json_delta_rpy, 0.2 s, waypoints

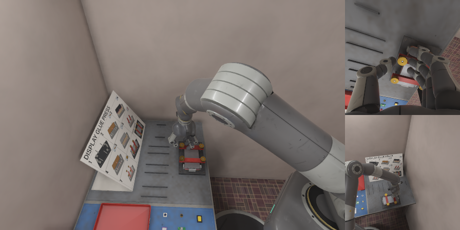R 599 -17 71, 0 0 -100, -52 -85 0, 32, tips 0 -29 176, 30 25 178, 0 26 178, -30 25 178. Base. Camera 274 421 810, 49 -53 -70, -72 -70 3

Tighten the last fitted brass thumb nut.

{"arm": {"position": {"x": 0.2, "y": 0.2, "z": 1.0}, "rotation": {"roll": 0.0, "pitch": 0.0, "yaw": 29.0}, "thumb": {"thumb_x": 0.0, "thumb_y": 0.0, "thumb_z": -0.1}, "index": {"index_x": 0.0, "index_y": 0.2, "index_z": 0.1}, "middle": {"middle_x": 0.0, "middle_y": -0.1, "middle_z": -0.5}, "ring": {"ring_x": 0.0, "ring_y": 0.6, "ring_z": 0.1}}}
